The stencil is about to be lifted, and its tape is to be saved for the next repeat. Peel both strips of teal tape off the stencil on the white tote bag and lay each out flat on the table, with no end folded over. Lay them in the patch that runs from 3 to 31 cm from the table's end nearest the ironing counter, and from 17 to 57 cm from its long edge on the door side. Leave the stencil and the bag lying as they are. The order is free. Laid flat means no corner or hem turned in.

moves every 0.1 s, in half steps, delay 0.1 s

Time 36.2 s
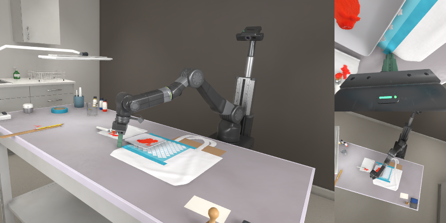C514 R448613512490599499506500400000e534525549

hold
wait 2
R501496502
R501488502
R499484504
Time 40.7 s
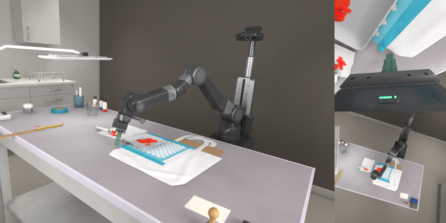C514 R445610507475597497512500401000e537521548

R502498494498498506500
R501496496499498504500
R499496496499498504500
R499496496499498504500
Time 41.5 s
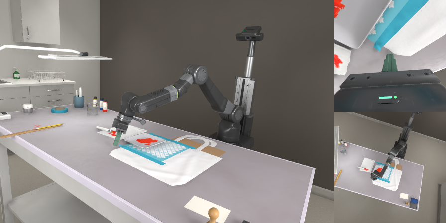C514 R444609505470595495514500401000e539520547

R504492507502474501500
R506490508500470500500
R508492507501470498500
R506492508501470498500
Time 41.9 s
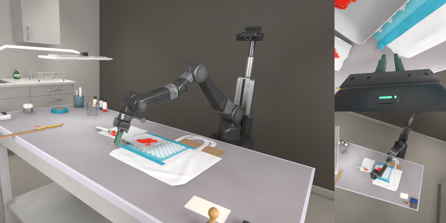C514 R445608507472596490534500406022e539517550

R506494508500470500500
R506498508500470500500
R508498509501470498500
R507500511501470498500
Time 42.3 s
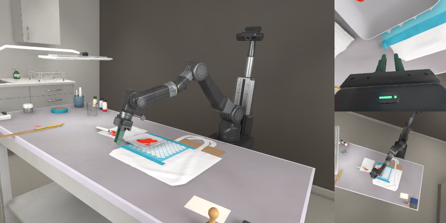C514 R446608508476596484555500416022e538516553

R508498509500470500500
R508498509502470501500
R508498509502470501500
R506498508500470500500
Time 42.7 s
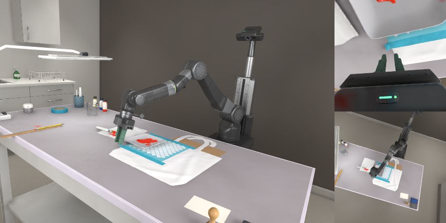C514 R447608510480596480572501431022e538515555

R506498508501474498500
R505498506501484498500
hold
hold
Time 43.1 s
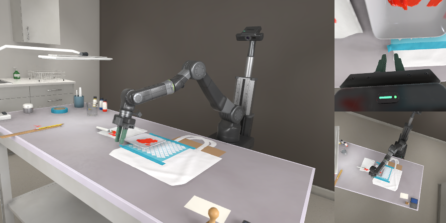C514 R447608511483596478580500440022e537515556

R503502503503500490500
R503506505506498481500
R502508507508498475500
R503508505507500477500
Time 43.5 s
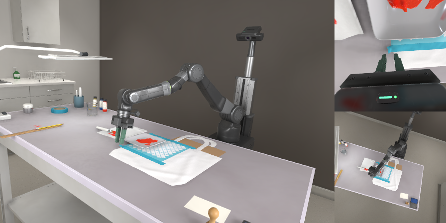C514 R447609512495598481580493441022e532521555

R505508504505500483500
R505510504503500489500
R503510503502500494500
R504510501
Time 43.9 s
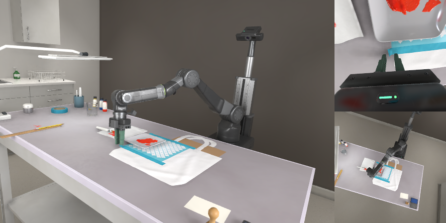C514 R448612513505599484579487441022e529527554

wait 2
R502498501
hold
R502500501500500500478
R506500500
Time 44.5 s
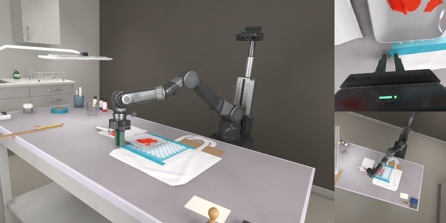C514 R448613513505599484579486441022e529527554

R508500500
hold
R504498501
hold
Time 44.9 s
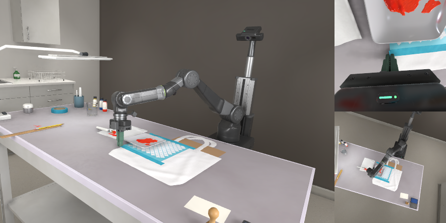C514 R448613513505599484579486441001e529527554

hold
R502496501499500502500
R502494499501500504500
R502494499500500506500
R502494499500500506500
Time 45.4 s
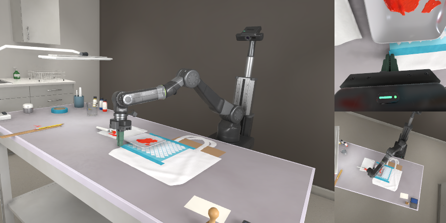C514 R448612512502599484580488441001e530525554

R504494499500500506500
R503494497500500506500
R502492499498500506500
R502492499498500506500
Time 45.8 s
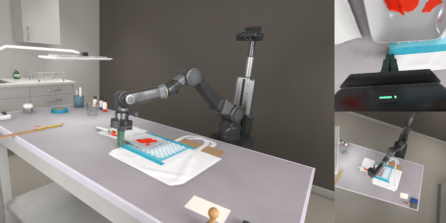C514 R449612512498599484580492441001e532523554

R502494499498500506500
R501496496500500506500
R499496496
R502494494498500506500
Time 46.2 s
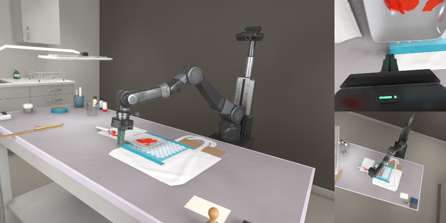C514 R448611512495598484580494441001e533521554

R499496496498500506500
R499494496498500506500
R499496496498500506500
R500494494498500508500
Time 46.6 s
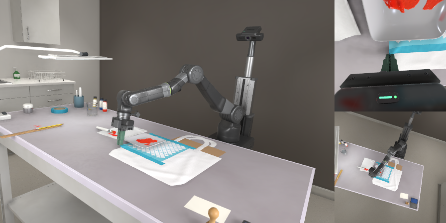C514 R448611511492598483581496441001e534520554

R498494493498500508500
R498494493498502508500
R498496493496502505500
R498496493496500505500
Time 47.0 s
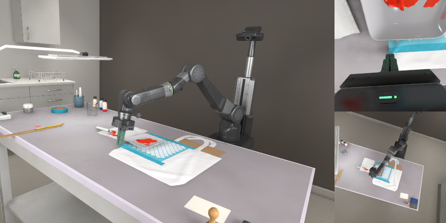C514 R448610510488597482580499440001e535519554

R496496493496500505500
R498494491496500505500
R498496491494500505500
R497496491494500506500
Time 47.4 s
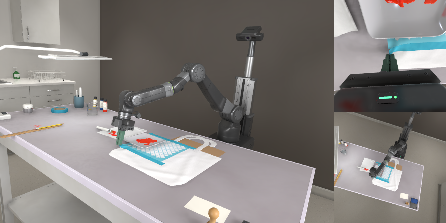C514 R448610508485597479580500441001e536518554

R497496491
R497494489494500505500
R497496491494500505500
R496496493494500505500
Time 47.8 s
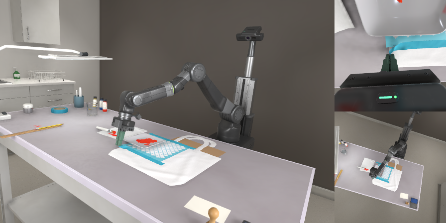C514 R447610507483596477581500441001e536517554

R497496491494500505500
R497496491494500505500
R498496491496500505500
R498498493496502505500
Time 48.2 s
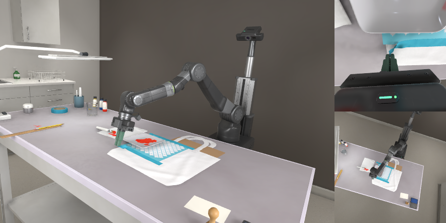C514 R447610505481595474581500441001e536517554

R499498496
R501498498498500501500
hold
hold
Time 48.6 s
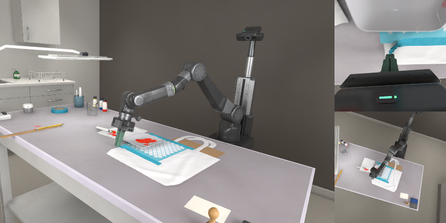C514 R446610504480594473580500441001e537517554

R502494499501500504500
R507490496504500507500
R510488495504500507500
R512488495504500507500
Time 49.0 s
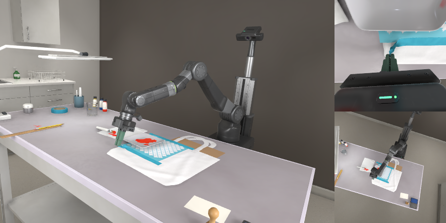C514 R447608504477594475580504441001e539515553

R512488495504500507500
R512488495504502507500
R512490495504502507500
R512492495504500507500
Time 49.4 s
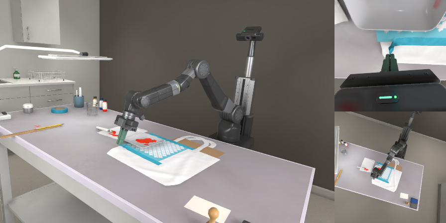C514 R449606502472593478580510440001e542512552

R514494494506500508500
R515496492506500508500
R515498492506500508500
R514498494506500508500
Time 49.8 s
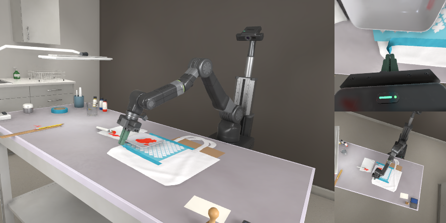C514 R452606501467593482579516441001e545511550

R515498492506500508500
R514498494505500510500
R514498494503500509500
R515498492504500507500
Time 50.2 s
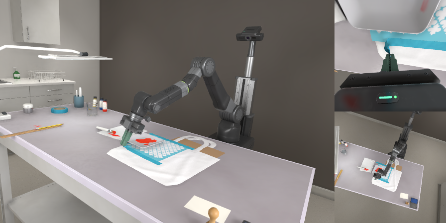C514 R455606499462591485578524442001e548509549

R513498491506500508500
R515502492506500508500
R515502492506500508500
R515500492506500508500
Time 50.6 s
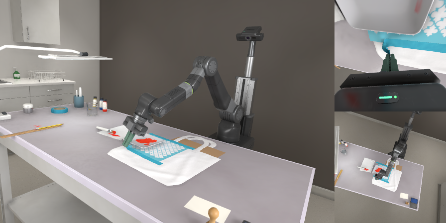C514 R457606498457590489577529443001e550509547

R515502492506500508500
R516502490506500508500
R516502488504500507500
R516502488503498509500
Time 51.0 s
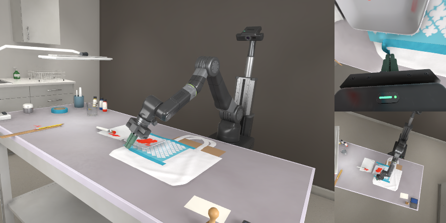C514 R460607496452588493575536444001e552509545

R517502491505498510500
R518502489506500508500
R519500487504500507500
R523500486503500505500
